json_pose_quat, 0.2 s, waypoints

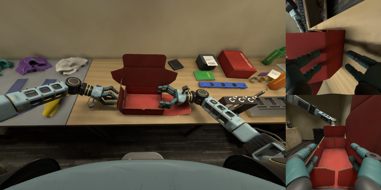R 432 -103 104, 4 100 -1, 100 -4 0, 83, tips 19 -50 131, 19 49 131, -19 49 131, -19 -49 131. L 439 152 74, -4 -86 -51, 2 51 -86, 57, tips 19 37 119, 19 -36 118, -19 -36 118, -19 37 119. Base. Head -1 56. Camera 120 0 586, 56 -1 -83, -1 -100 0
{"right": {"position": [0.432, -0.103, 0.104], "rotation": [0.487, -0.511, -0.494, -0.507], "gripper": 0.083, "thumb": [0.019, -0.050, 0.131], "index": [0.019, 0.049, 0.131], "middle": [-0.019, 0.049, 0.131], "ring": [-0.019, -0.049, 0.131]}, "left": {"position": [0.439, 0.152, 0.074], "rotation": [0.012, -0.017, -0.868, 0.496], "gripper": 0.057, "thumb": [0.019, 0.037, 0.119], "index": [0.019, -0.036, 0.118], "middle": [-0.019, -0.036, 0.118], "ring": [-0.019, 0.037, 0.119]}, "base": [0.000, 0.000, 0.000], "head": [-0.014, 0.980]}

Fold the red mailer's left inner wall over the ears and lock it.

{"right": {"position": [0.432, -0.103, 0.095], "rotation": [0.487, -0.507, -0.493, -0.512], "middle": [-0.019, 0.051, 0.130], "ring": [-0.019, -0.050, 0.131]}, "left": {"position": [0.438, 0.115, 0.072], "rotation": [0.012, -0.017, -0.866, 0.499], "middle": [-0.019, -0.037, 0.119], "ring": [-0.019, 0.036, 0.119]}}
